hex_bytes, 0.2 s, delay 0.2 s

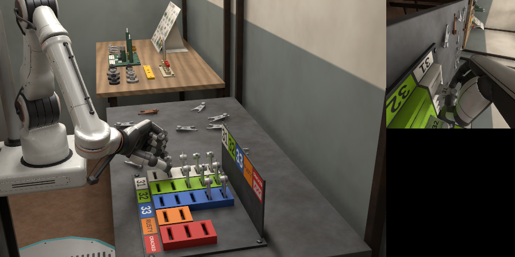R -77 600 1194, 84 53 14, -16 0 99, 11, tips 25 43 155, 26 85 157, 9 64 89, -14 61 80, -31 59 72. Base. Camera 665, -1 38 92, 100 2 0

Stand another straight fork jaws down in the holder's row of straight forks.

7EC7FC7C1800800800CD87EC78F81F7E68897FA8007EB86F8027F383F7FA7EF83B800800800
